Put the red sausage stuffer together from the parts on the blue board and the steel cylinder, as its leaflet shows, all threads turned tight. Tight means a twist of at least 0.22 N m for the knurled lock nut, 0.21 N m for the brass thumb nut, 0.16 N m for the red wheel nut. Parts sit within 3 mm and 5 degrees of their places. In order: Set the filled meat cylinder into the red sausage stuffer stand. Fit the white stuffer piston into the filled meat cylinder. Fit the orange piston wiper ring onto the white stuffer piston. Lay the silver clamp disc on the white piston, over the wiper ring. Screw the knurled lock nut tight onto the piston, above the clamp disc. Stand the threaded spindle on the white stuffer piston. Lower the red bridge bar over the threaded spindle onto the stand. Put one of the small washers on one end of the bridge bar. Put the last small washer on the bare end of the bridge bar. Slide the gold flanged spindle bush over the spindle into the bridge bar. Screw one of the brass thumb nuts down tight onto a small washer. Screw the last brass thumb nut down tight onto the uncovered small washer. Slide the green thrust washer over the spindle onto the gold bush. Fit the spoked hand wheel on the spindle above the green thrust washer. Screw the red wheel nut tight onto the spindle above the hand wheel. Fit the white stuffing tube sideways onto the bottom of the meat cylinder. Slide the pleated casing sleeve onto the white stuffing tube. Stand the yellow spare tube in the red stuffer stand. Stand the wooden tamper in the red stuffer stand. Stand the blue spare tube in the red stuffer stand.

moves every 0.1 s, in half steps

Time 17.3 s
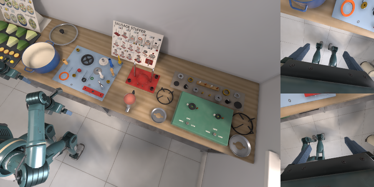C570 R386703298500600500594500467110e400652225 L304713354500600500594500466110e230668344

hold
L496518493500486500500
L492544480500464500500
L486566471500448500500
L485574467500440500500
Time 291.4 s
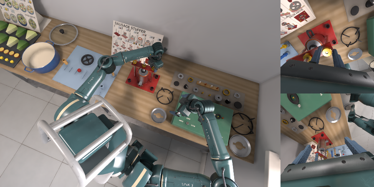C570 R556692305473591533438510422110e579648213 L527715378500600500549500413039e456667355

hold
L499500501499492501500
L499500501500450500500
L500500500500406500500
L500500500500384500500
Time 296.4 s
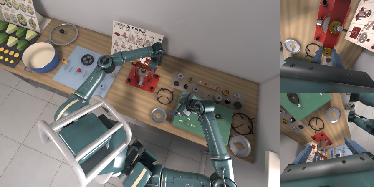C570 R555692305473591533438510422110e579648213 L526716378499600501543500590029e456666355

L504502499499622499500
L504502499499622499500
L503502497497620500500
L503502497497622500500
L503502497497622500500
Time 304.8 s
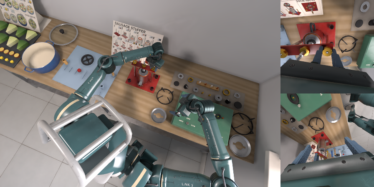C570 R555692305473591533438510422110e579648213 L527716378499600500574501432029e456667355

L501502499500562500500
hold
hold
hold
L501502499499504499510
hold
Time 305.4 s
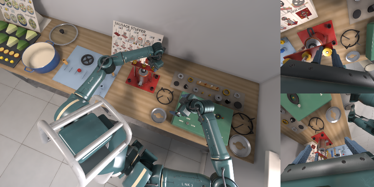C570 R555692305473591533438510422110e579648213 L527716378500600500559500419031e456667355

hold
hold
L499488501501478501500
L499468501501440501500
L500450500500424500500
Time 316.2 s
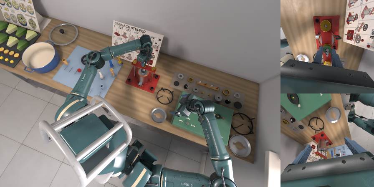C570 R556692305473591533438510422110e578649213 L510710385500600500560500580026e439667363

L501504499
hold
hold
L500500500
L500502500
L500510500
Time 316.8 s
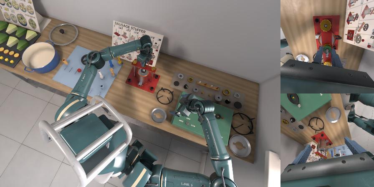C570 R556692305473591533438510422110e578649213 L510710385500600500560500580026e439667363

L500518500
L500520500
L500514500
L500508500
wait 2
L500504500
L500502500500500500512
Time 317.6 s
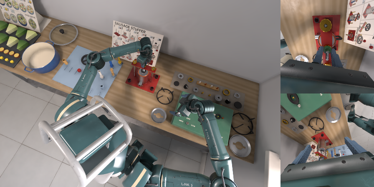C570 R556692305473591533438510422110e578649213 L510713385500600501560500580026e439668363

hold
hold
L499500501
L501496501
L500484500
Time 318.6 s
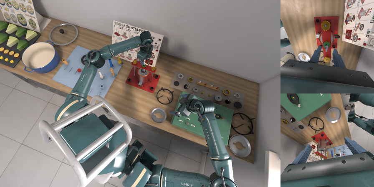C570 R556692305473591533438510422110e578649213 L510703385500600501560499580038e441663362

L499464499
hold
hold
hold
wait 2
L501502501
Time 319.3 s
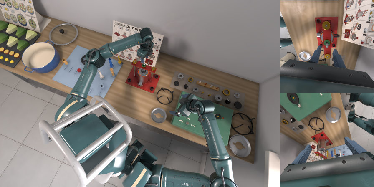C570 R556692305473591533438510422110e578649213 L510697385500600501560500580038e441660361

hold
hold
hold
L464516512500498500500
L429530527500494500500
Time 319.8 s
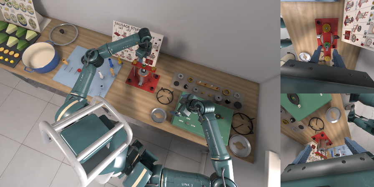C570 R556692305473591533438510422110e578649213 L506699387500600501559500581038e439661362

L405540536500492500500
L402540536500492500509
L402542536499492501500
L402542536499492501500
L402544536499492499500
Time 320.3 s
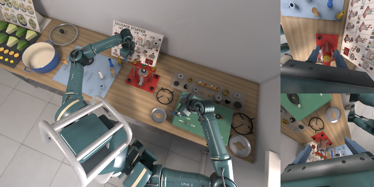C570 R556692305473591533438510422110e578649213 L479710396500600500553500585047e414668367

L400542538499492499500
L400542538500492500500
L402542536500492500500
L402542536499492501500e430512482
L402542536499492501500e437508480
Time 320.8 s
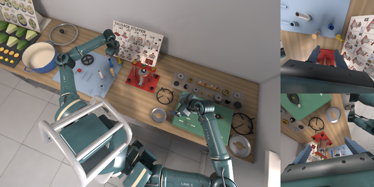C570 R556692305473591533438510422110e578649213 L453722406500600500546500589047e393674364

L400542538500492500500
L402542536500492500500
L400544538500492500500
L402542539500492500500
L402542536501492501500
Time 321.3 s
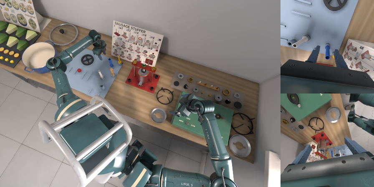C570 R556692305473591533438510422110e578649213 L426733416500600500540500592047e380677359

L402544536501492501500
L402546536500492500500
L405550536500492500500
L409556535500492500500
L417562532500492500500
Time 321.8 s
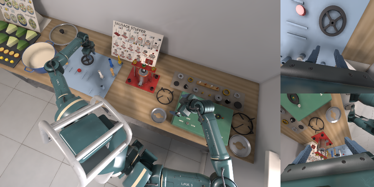C570 R556692305473591533438510422110e578649213 L401747426500600499533501594047e375680356

L437568524
L459566515
L480542508501498501500
hold
hold
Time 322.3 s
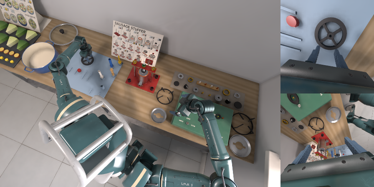C570 R556692305473591533438510422110e578649213 L393758429500600500531501595047e378685358

hold
hold
B500501500
B498506500
B496513500
B494520500
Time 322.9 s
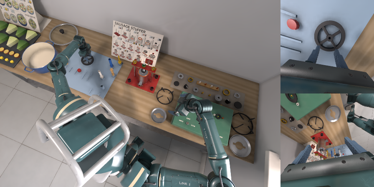C570 R552692306473591533438510422110e576649214 L390757430499600500531500595047e376684358

B494522500
B495519500
B497510500
hold
hold
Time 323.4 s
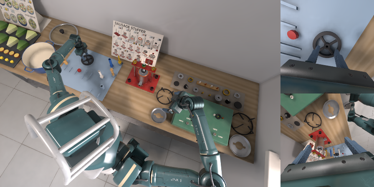C570 R546692309473591533438510422110e569649217 L383757432500600500531500595047e368684361

hold
hold
hold
hold
L500516500
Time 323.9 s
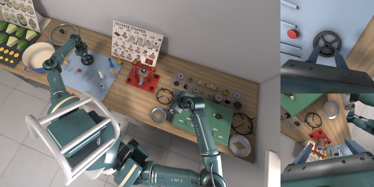C570 R546692309473591533438510422110e569649217 L383758432500600500531500595047e369684361

L500534500503500500500
L499544499
L499540499
L500532500
L500524500
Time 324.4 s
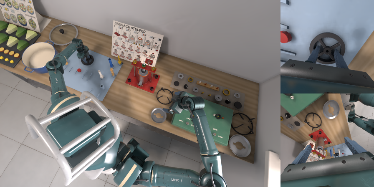C570 R546692309473591533438510422110e569649217 L383767432499600501531499595047e371688362

L503512500500502500500
L500504500
hold
L499500499500500500460
L500500500500500500460
L500500500500500500460
hold
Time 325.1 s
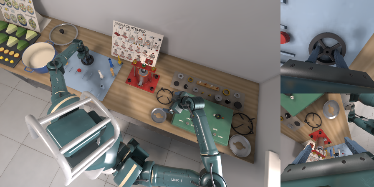C570 R546692309473591533438510422110e569649217 L383768432499600501532499595047e371689362

hold
L499500501500498500460
L500500500500500500464
L500500500
hold
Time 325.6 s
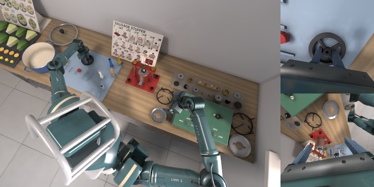C570 R546692309473591533438510422110e569649217 L383768432499600501532499595033e371689362

hold
hold
L500476500
L501450499
L514424495
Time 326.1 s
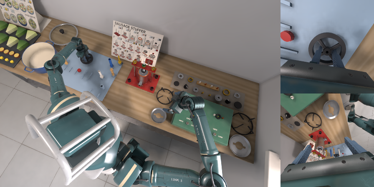C570 R546692309473591533438510422110e569649217 L383764432499600501532499595033e369687361

L530414488
L550414483
L566422476
L578434469499502501500
L585442468
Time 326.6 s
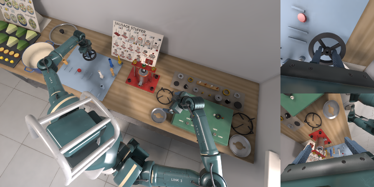C570 R546692309473591533438510422110e569649217 L400741426499600501532499595033e365680359

L590450466
L591452465
L591456465500502500500
L593456466
L593456466499502499500e539486521
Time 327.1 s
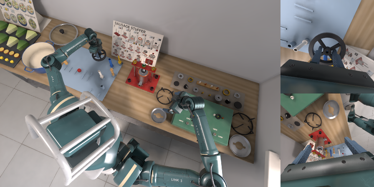C570 R546692309473591533438510422110e569649217 L424729417499600501533499594033e371678363

L591456465e543482522
L591456465
L591458465500502500500
L594456465
L593456464500502500500
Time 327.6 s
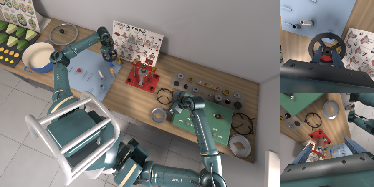C570 R546692309473591533438510422110e569649217 L449718407500600501534500594033e384674368

L593456464
L591456465
L593456466500502500500
L593456466
L591456465499502499500
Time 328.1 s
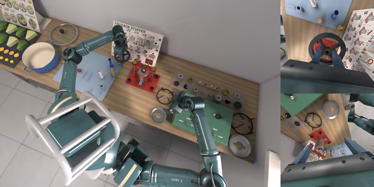C570 R546692309473591533438510422110e569649217 L473706398499600500535500593033e404669371

L593456464
L593458464500502500500
L594460465
L594462465
L591466465501502499500
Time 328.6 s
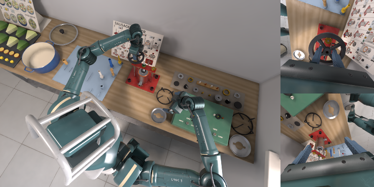C570 R546692309473591533438510422110e569649217 L498695389499600500536500593033e428662367

L581482469
L564498477
L537504487
hold
hold
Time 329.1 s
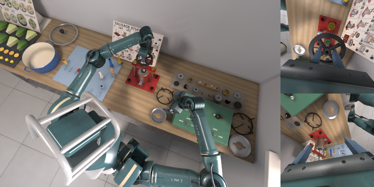C570 R546692309473591533438510422110e569649217 L510694385500600501537499593033e442660360

hold
L504518501
L507536502499500499500
L504536501
L500522503
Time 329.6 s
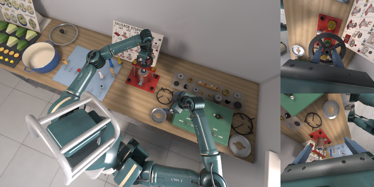C570 R546692309473591533438510422110e569649217 L510700385501600500537500593033e441662361

L499512501
L497506500
L496504501
L494504503
L499508501
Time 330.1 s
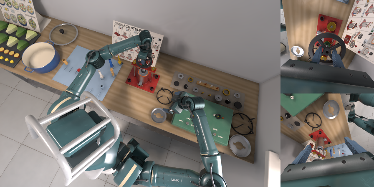C570 R546692309473591533438510422110e569649217 L509702385501600500537500593033e440664362

L503508500
hold
hold
hold
L500514500
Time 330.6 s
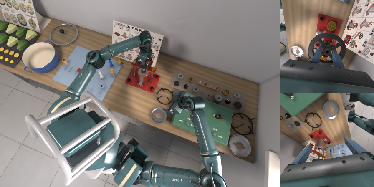C570 R546692309473591533438510422110e569649217 L510703385501600500537500593033e440664362

L500528500
L500530500
L500522500
hold
hold
L500502500
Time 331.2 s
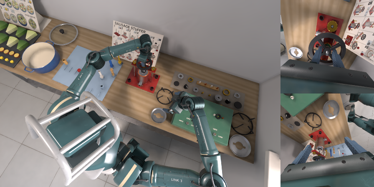C570 R546692309473591533438510422110e569649217 L510708385501600500537500593033e439667363

hold
L500502500499500501512
hold
hold
hold
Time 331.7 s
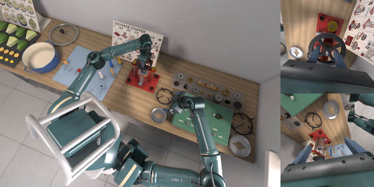C570 R546692309473591533438510422110e569649217 L510709385500600500537500593045e440667363

L500496500
L500482500
L500466500
L501450499
L500444500
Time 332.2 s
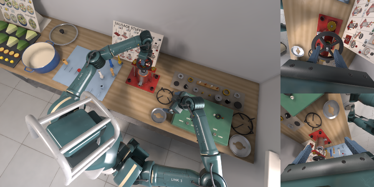C570 R546692309473591533438510422110e569649217 L510702385500600500537500593045e441664362

L500462500
L500486500
hold
L500500500
L494498500500498500500
L469496505500480500500
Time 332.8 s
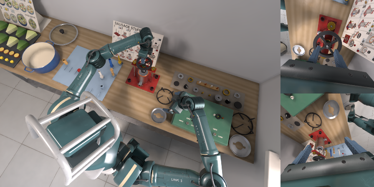C570 R546692309473591533438510422110e569649217 L510697385500600500537500593045e441661361

L439498509500458500500
L415512513500442500500e409510538
L405526514500434500500e393502533
L402536514500430500500e388504525
L401538512499430501500
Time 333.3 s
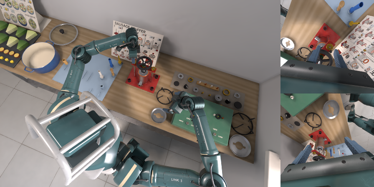C570 R546692309473591533438510422110e569649217 L489701388501600500486500599045e417663369

L399540514499430501500
L399542514499430501500
L401544512499430501500
L402542514499432501500
L402542514499432501500
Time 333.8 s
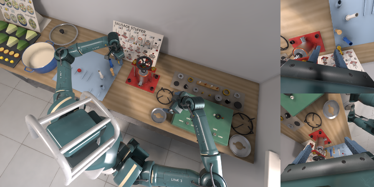C570 R546692309473591533438510422110e569649217 L462713391500600500430500571045e391669369

L402540514501432501500
L401542512501430501500
L401542512499432501500
L402542514499430501500
L402540514500430500500
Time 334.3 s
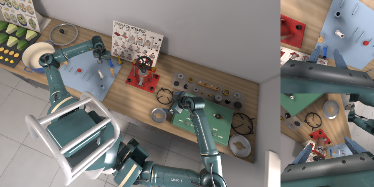C570 R546692309473591533438510422110e569649217 L435724395500600500401500515045e369674362

L401542512500432500500
L399542514500432500500
L402542514500432500500
L404540512500432500500
L402540514499432501500
